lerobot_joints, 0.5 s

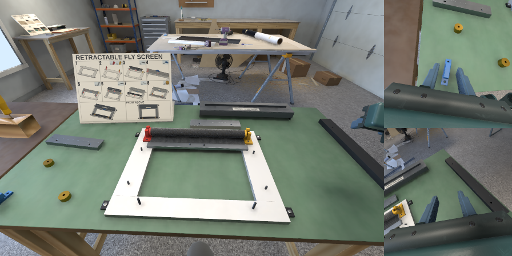R joints 33 85 -19 130 -129 82 64, 456 -420 201, 69 -31 -65, -41 -91 1, 44. L joints 84 120 -104 108 -62 34 -44, 324 553 38, 67 -15 -73, -22 -98 0, 39. Torso joints 368. Base. Head 2 38. Camera 116 4 449, 79 3 -61, 4 -100 0
{"right_j1.pos": 32.8, "right_j2.pos": 85.3, "right_j3.pos": -19.0, "right_j4.pos": 129.8, "right_j5.pos": -129.0, "right_j6.pos": 81.7, "right_j7.pos": 64.4, "right_grip.pos": 40, "left_j1.pos": 83.6, "left_j2.pos": 119.7, "left_j3.pos": -104.3, "left_j4.pos": 107.9, "left_j5.pos": -62.5, "left_j6.pos": 33.5, "left_j7.pos": -44.4, "left_grip.pos": 35, "t1.pos": 367.7, "forward.pos": 0.0, "left.pos": 0.0, "turn_left.pos": 0.0, "pan.pos": 2.3, "tilt.pos": 37.7}

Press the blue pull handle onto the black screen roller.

{"right_j1.pos": 32.8, "right_j2.pos": 85.3, "right_j3.pos": -19.0, "right_j4.pos": 129.7, "right_j5.pos": -129.0, "right_j6.pos": 81.8, "right_j7.pos": 64.3, "right_grip.pos": 40, "left_j1.pos": 83.9, "left_j2.pos": 117.1, "left_j3.pos": -107.9, "left_j4.pos": 106.4, "left_j5.pos": -61.9, "left_j6.pos": 30.1, "left_j7.pos": -45.5, "left_grip.pos": 35, "t1.pos": 367.7, "forward.pos": 0.0, "left.pos": 0.0, "turn_left.pos": 0.0, "pan.pos": 2.3, "tilt.pos": 37.7}
